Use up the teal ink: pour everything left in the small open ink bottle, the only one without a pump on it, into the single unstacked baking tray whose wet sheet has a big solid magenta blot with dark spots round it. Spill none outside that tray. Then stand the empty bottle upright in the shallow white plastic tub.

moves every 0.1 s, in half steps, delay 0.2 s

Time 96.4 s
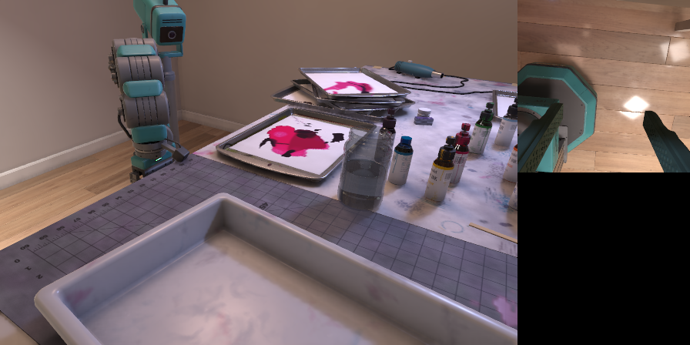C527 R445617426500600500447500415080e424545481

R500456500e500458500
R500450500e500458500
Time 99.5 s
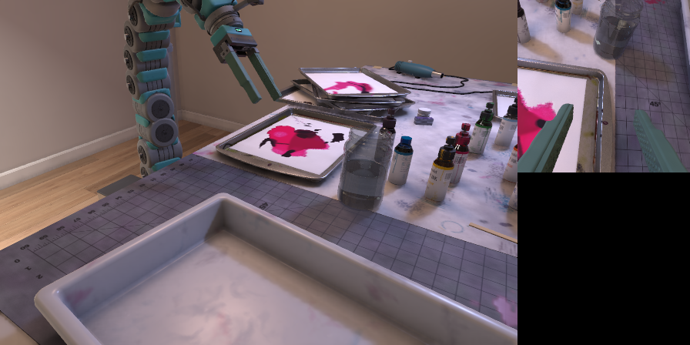C527 R510546413553570452444485418060e437517492

R609514480500492479500
R607520477500492479500
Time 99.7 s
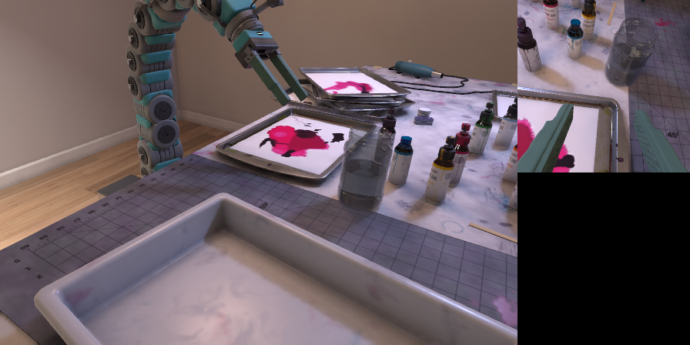C527 R522546411560565453445490417060e442518488

R599530474500494482500
R586534474500496487500
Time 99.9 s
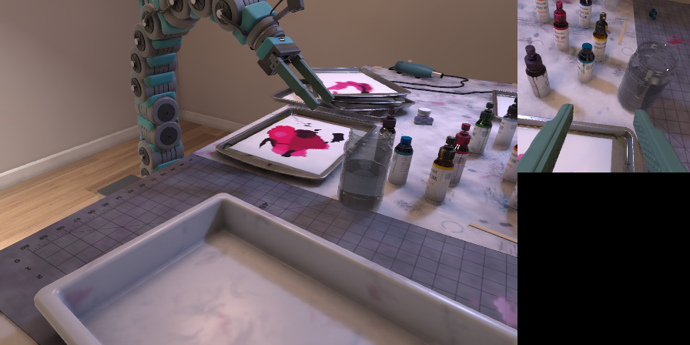C527 R535547409566560455447494415060e447520483

R561532477499498490500
R538528483
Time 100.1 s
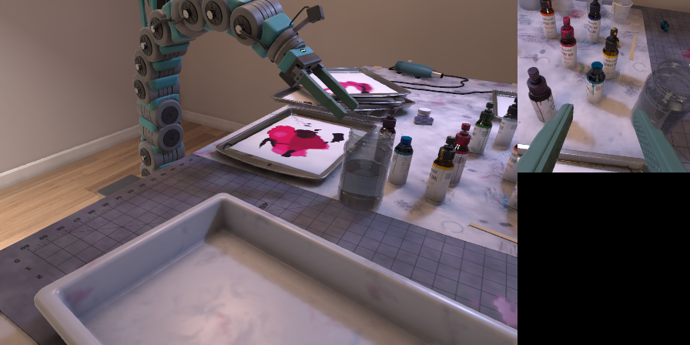C527 R543549407570557457449497414060e453522478

R516514491
hold
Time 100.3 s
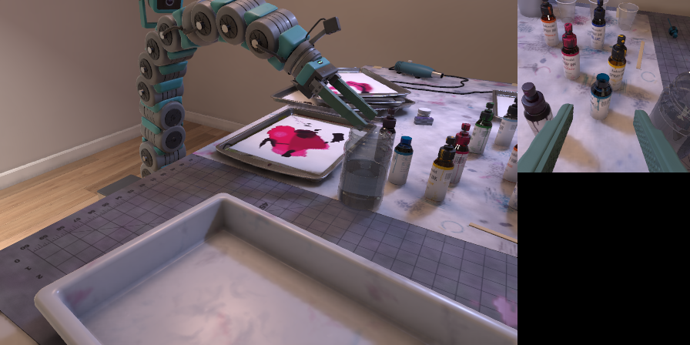C527 R553554404572554458450500414060e458525474

hold
hold
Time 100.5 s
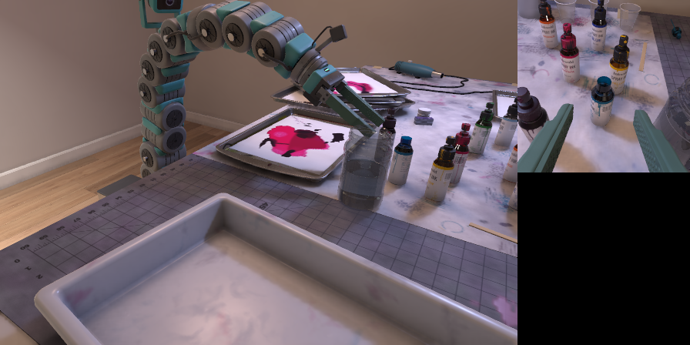C527 R556556403573553457450500414060e459526473

hold
hold
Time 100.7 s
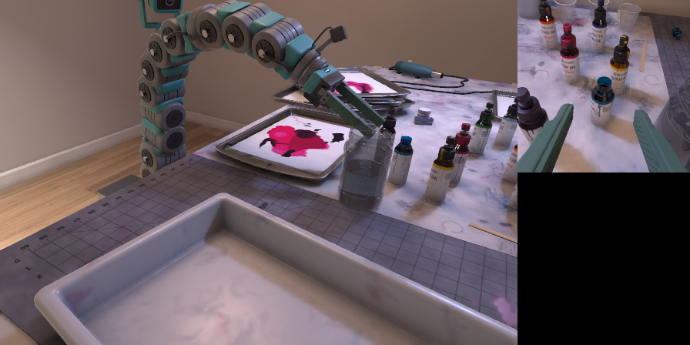C527 R556556403573553457450500414060e459526473

R497498500
R496498498
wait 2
